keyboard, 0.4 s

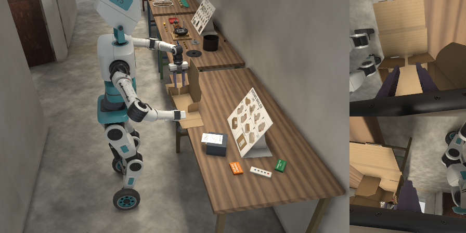R -11 1190 1604, -2 62 79, -99 10 -10, 0. L 25 1135 1904, 5 99 -13, 97 -2 24, 45. Base. Camera 2039, -1 60 80, 100 1 0

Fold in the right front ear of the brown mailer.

R> d48 r2 w24 k3 q3 j2 L> z3
